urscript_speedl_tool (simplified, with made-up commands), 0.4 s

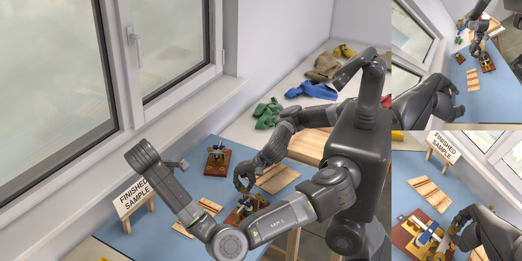R 143 1069 1241, 0 100 0, -89 0 47, 11, tips 10 31 123, 24 61 126, 5 54 124, -10 42 56, -22 42 51. L -114 823 956, 0 100 1, -25 1 -97, 17, tips 15 -24 124, 15 -69 126, 7 -43 74, -10 -40 66, -21 -40 59. Base. Camera 1167, -2 54 84, 100 4 0

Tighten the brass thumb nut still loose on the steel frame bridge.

right: speedl(in_tool([-0.002, 0.001, 0.002, 0.00, -0.02, 0.02]), a=5)
right: rq_move(255)
right: set_thumb([0.005, -0.001, 0.000])
right: set_index([0.000, 0.000, 0.000])
right: set_middle([0.001, 0.003, 0.000])
right: set_ring([0.001, 0.005, -0.002])
right: set_little([0.000, 0.000, 0.000])
left: speedl(in_tool([0.001, -0.003, -0.001, 0.00, 0.00, 0.00]), a=5)
left: rq_move(210)
left: set_thumb([0.000, 0.000, 0.000])
left: set_index([0.000, 0.000, 0.000])
left: set_middle([0.000, 0.000, 0.000])
left: set_ring([0.000, 0.000, 0.000])
left: set_little([0.000, 0.000, 0.000])
set_base([0.000, 0.000, 0.000])
